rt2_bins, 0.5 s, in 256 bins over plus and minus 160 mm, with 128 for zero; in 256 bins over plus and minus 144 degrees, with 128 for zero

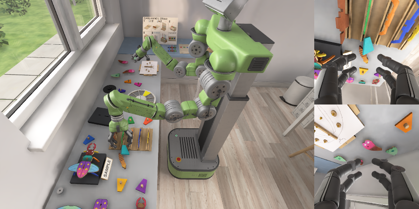R 531 -460 159, 51 -40 -77, 61 79 0, 24, tips 18 -20 147, 18 20 147, -18 20 147, -18 -20 147. L 532 344 103, -5 30 -95, -99 -17 0, 50, tips 18 33 147, 18 -33 146, -18 -33 147, -18 33 147. Base. Camera 355 803 840, -1 -72 -70, -100 0 2

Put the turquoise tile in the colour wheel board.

0 128 128 128 128 128 128 206 128 128 128 128 128 128 128 128 128 128 128 128 126 139 124 127 128 135 155 128 128 128 128 128 128 128 128 128 128 128 128 128 128 128
